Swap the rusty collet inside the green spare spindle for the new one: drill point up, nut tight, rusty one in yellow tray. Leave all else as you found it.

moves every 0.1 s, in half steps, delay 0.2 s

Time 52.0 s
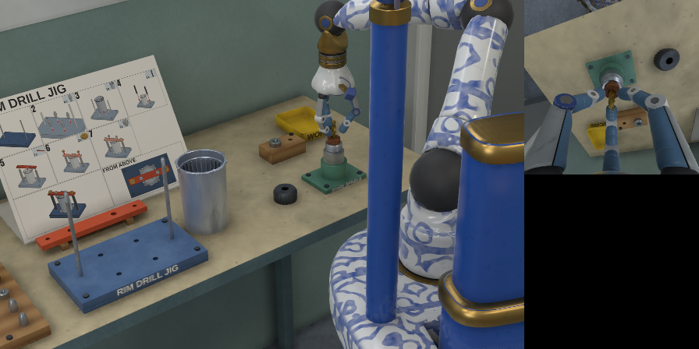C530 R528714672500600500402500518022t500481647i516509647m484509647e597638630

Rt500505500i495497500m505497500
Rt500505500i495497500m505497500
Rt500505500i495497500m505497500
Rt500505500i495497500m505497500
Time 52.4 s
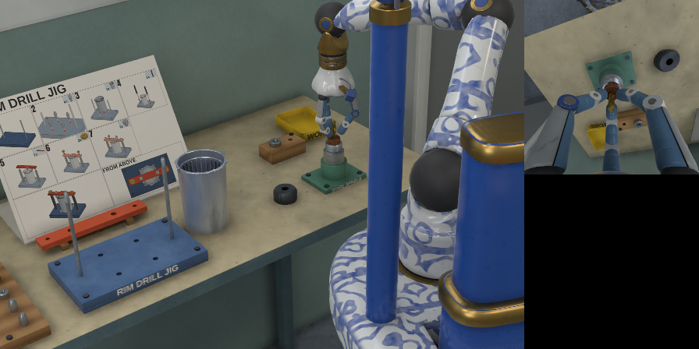C530 R528715671500600500402500518013t500486647i512508647m487507647e597638630

Rt500505500i495497500m503498500
Rt500505497i494496496m506496496
R500496500t500512493i484491489m516490489
R500476500t500519487i476486480m525485480
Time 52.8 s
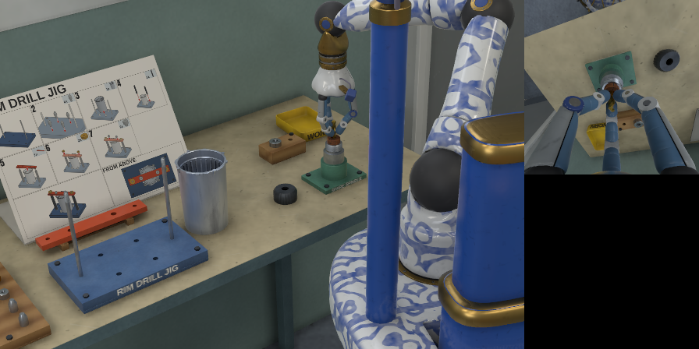C530 R528714671500600500402500518006t500489648i509506648m490506648e597638630

R500450500t500521486i475485479m526485479
R500428500t500520487i475485480m526486480e497480483
R498422502502500502500e497480481
R488446514519500509500t500519488e506478475
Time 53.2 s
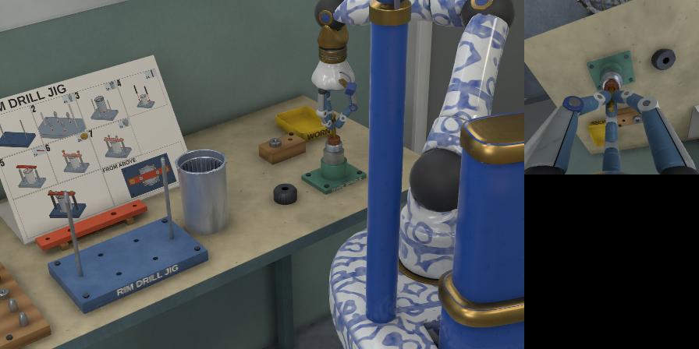C530 R528707671500600500402500518003t500491646i508505646m491505646e597635627

R478478533536500516500e517480470
R465500553542500517500e509490483
R454512571538500516500e491502507
R443522584525500510500e465520537
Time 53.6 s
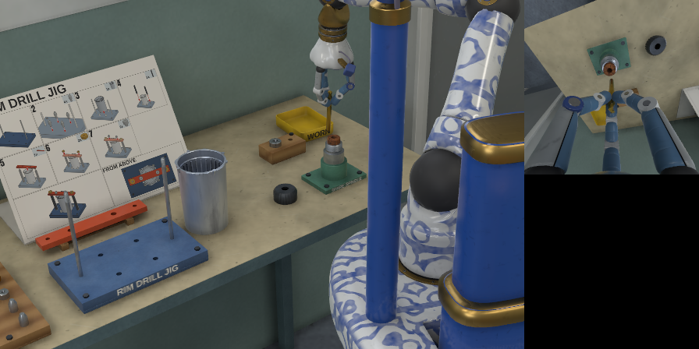C530 R525698677492598517402489517003t500491646i508505646m491505646e598632623

R440526591507500505500e442538565
R438532591487500496500e413562585
R445538584470500487500e384580590
R454548567462500484500e367590577
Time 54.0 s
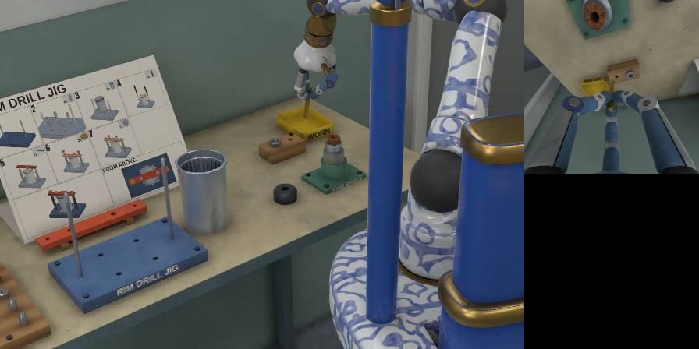C530 R513702695487595528403482516003t500491646i508505646m491505646e586640636

R465552549462500484500e365592555
R480546523476500488500
R493536505
R502518500
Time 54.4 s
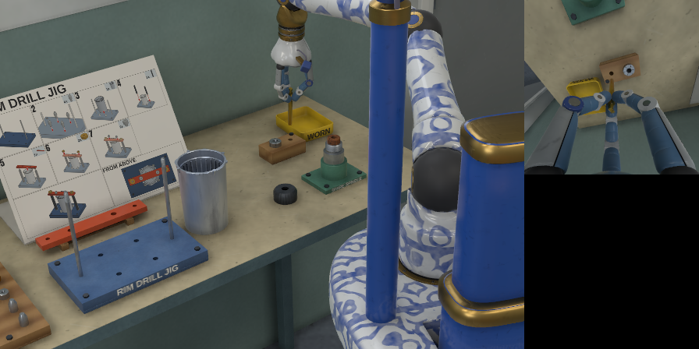C530 R504712707498600500402498518003t500491646i508505646m491505646e560658648

hold
R498502500
hold
hold
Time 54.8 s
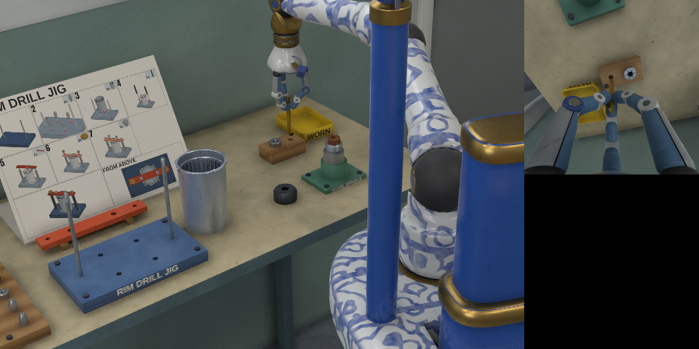C530 R504716707500600500402500518003t500491646i508505646m491505646e560658648

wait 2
R504506499
R507514497502500500500
R504518499
R502520500
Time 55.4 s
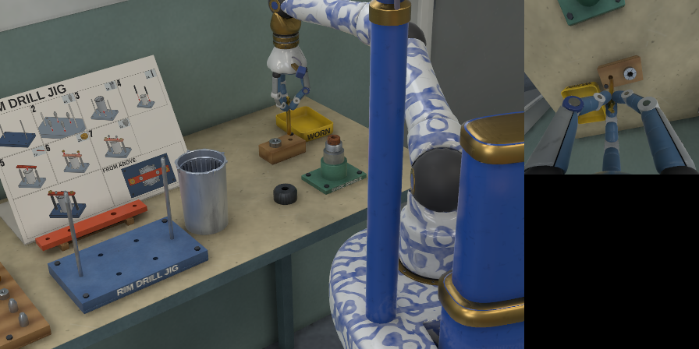C530 R505717707500600500402500518003t500491646i508505646m491505646e562658648

R500530500
R500536500
R500530500
R500520500
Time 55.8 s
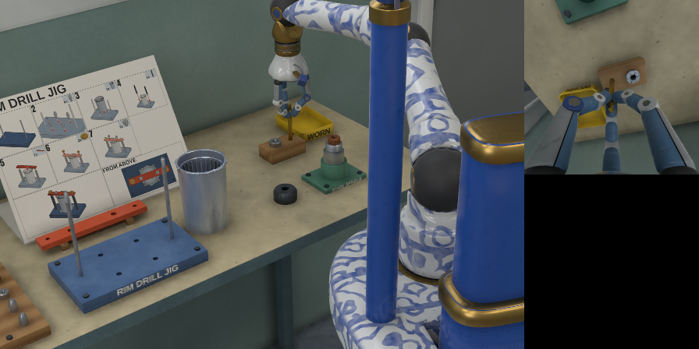C530 R505723707500600501402500518003t500491646i508505646m491505646e563660649

hold
R500502500
hold
hold
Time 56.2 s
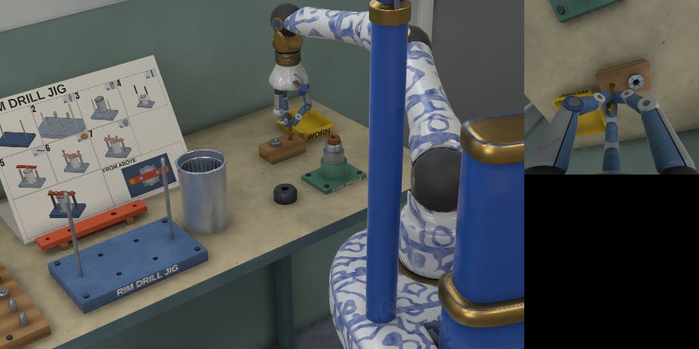C530 R505727707500600501402500518003t500491646i508505646m491505646e563661650

Rt500515492i481489487m520489486
Rt500505497i493496496m507496496
Rt500499500i501500500m499500500
R500498500t500499500i501500500m499501500
R500486498t500499500i501501500m499501500
R500470498t500498499i501501499m499501499
R500452500t500494499i505503499m495503499
R502442498502500500500t500488500i511506500m490506500e502480490
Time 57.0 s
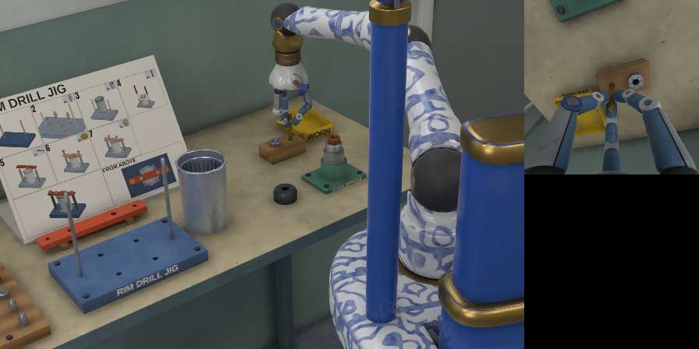C530 R505725707500600501402500518008t500488647i510506647m489506647e563660649

R513450484517500507500t500488501i512506501m489506501e558454479
R524466464534500514500e610426460
R540478440540500517500m496502500e631414435
R549484425538500516500e621416417
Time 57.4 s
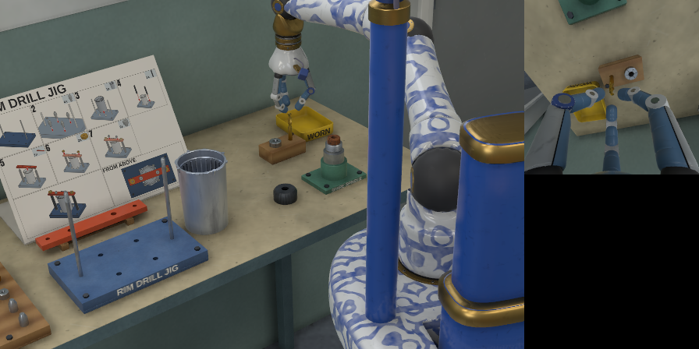C530 R506714705496599510402494518030t500476646i520511647m480511647e574650644

R555488412522500512500e599430415
R561490405503500505500e576450423
R557494412483500495500e549476451
R549498425466500486500e523498486
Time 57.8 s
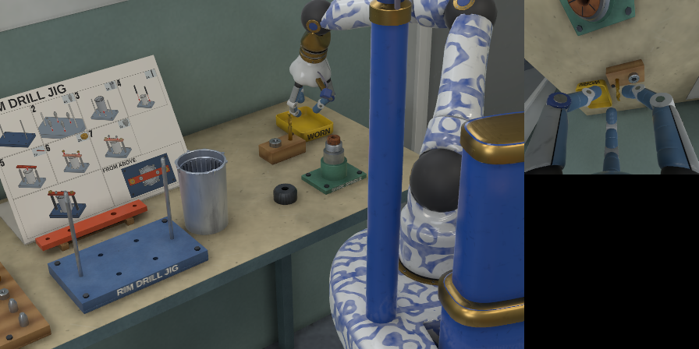C530 R516710689487594532403481515035t500474647i523513647m478513646e596634627

R538506441456498483500
R527514458454498482500
R514522476468500487500
R504528490
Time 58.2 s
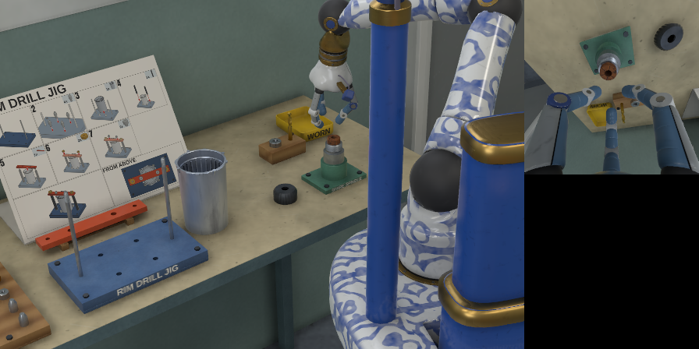C530 R527711674495599510402494518036t500474647i523513647m478513646e598635627

R500520498
hold
hold
hold
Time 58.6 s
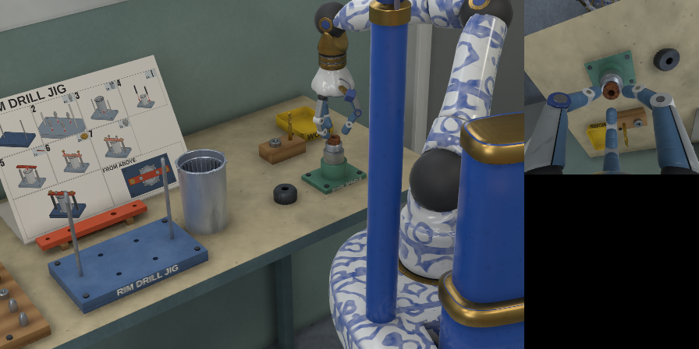C530 R528715672500600500402500518036t500474647i523513647m478513646e596637629

hold
R500512500
R502522498
R502524498
R502520500t500503500i496498500m502499500
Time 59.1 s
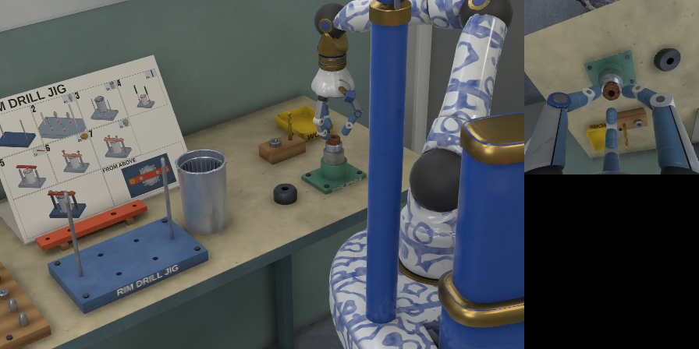C530 R528717672500600500402500518036t500474647i523513647m478513646e596638630

R500510500t500505500i495497500m504498500
Rt500505500i495497500m504498500
Rt500505500i494497499m504498500
R500500500t500506500i494497499m504498500
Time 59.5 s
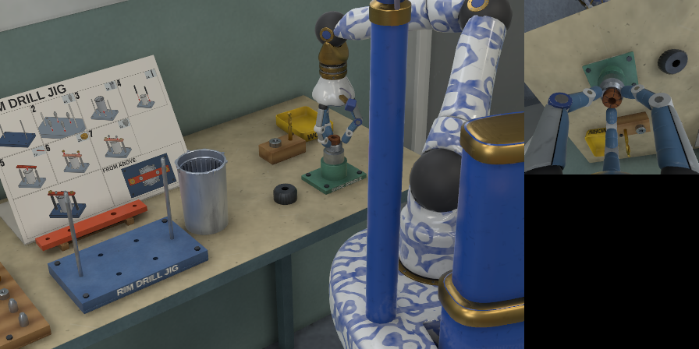C530 R528720671500600500402500518029t500478647i520511647m480512647e596639631

Rt500500499i498499499m504498500
Rt500503499i496498499m502499499
Rt500506497i492495496m507496497
Rt500509497i489494495m508495496
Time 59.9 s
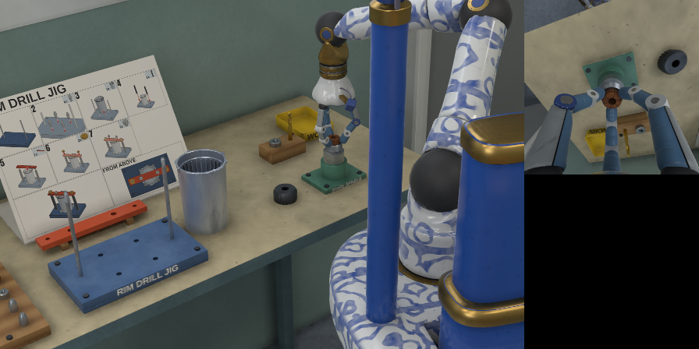C530 R528720671500600500402500518025t500479647i518510647m482510647e596639631

Rm508495496
R500498500
R500490500e504502501
R500476500
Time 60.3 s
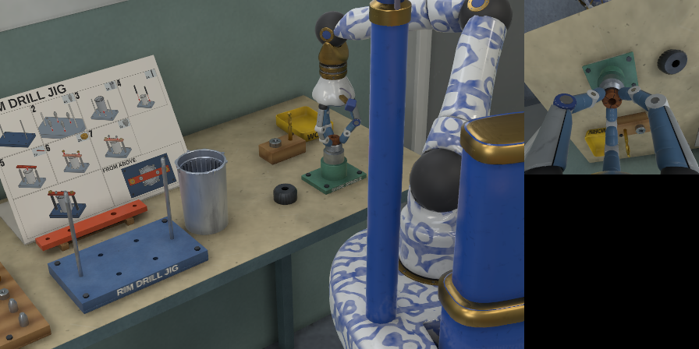C530 R528720671500600500402500518023t500481647i517510647m483510647e596639631

R500460500
R499452504504500501500
R493458531521500508500
R487474563540500513500t500508496i490493495m510495495e512482476
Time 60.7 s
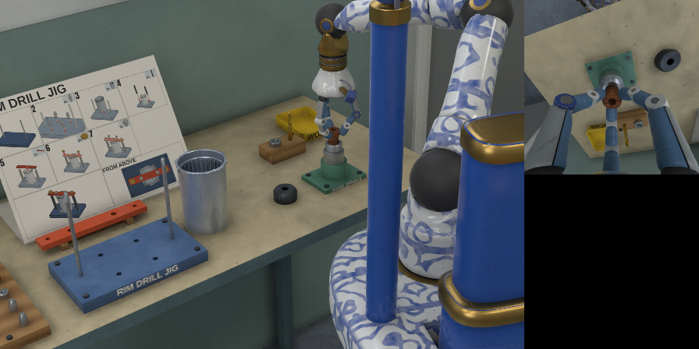C530 R528713672500600501402499518023t500481647i517510647m483510647e597636628

R481494590544500513500t500509496i488493494m511494494e505498495
R478510610538500513500t500510495i487492493m512493493e490516521
R474520621523500508500t500510496m512493494e474538546
R473524623e459556564
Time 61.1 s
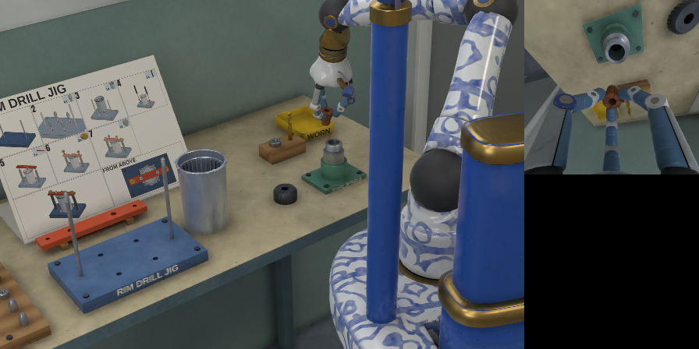C530 R524710691491595528402486516022t500481646i517509647m483510646e597636628

R473530625502500502500e443568572
R473536623500500500500e434576568
R474544617496500497500
R476552606492500497500
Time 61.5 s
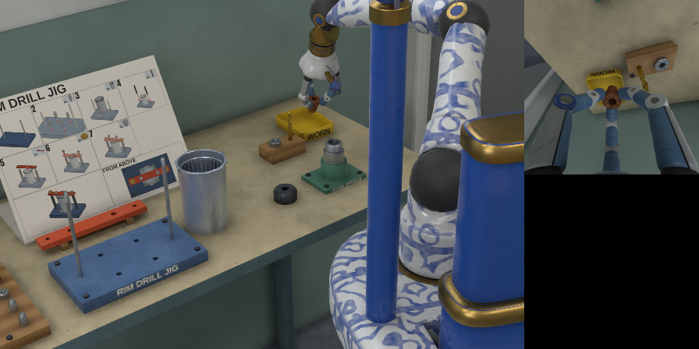C530 R518717717489595530403484516022t500481647i517509647m483510646e585650643

R483544564
R494530523
R502514502
hold
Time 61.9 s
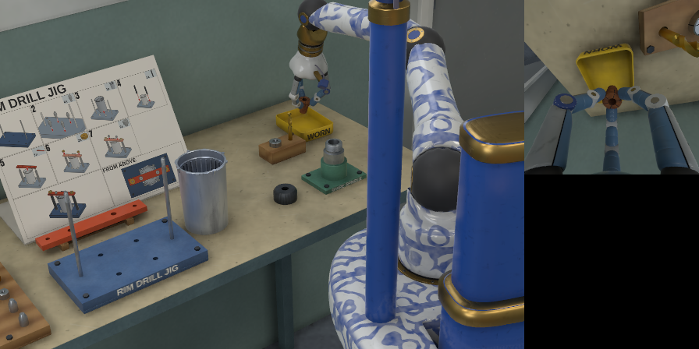C530 R515726731491596526402487517022t500481647i517509647m483510646e571663650

hold
hold
R500510500
R500522500
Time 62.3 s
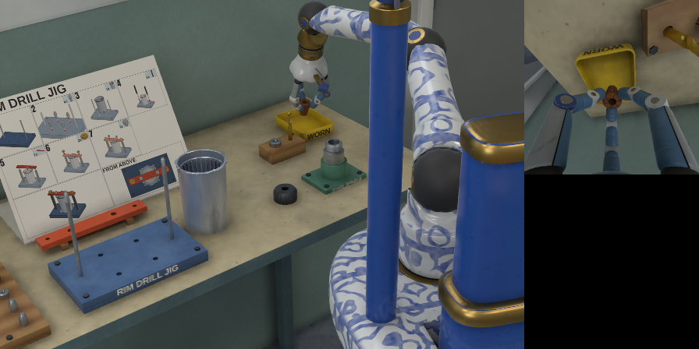C530 R515726731491596527402486517022t500481647i517509647m483510646e571663650

R500536500
R500542500
R500534500
R500520500
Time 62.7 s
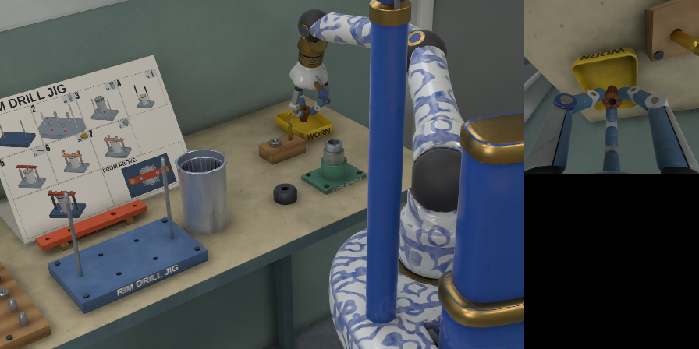C530 R515734731491596527402487516022t500481647i517509647m483510646e572666651

R500510500
R500506500
hold
hold
